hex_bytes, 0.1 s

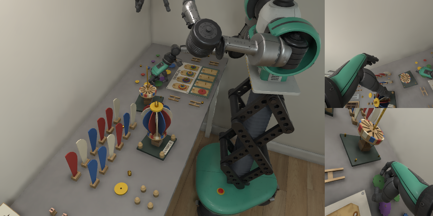R -17 947 1237, 0 100 -1, -92 0 -38, 25, tips 16 19 107, 17 74 108, 6 44 65, -10 41 58, -21 40 53. L -33 433 1072, 0 100 0, 99 0 -11, 96, tips 15 12 123, 21 -106 124, 4 -106 125, -13 -107 122, -28 -104 102. Base. Camera 975, 0 68 74, 100 0 0

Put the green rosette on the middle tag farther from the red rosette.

81D7097A7805810802E41800800800800800800800800800800800800800800800800800800800800800000800800800800800800800800800800800800800800800800800800
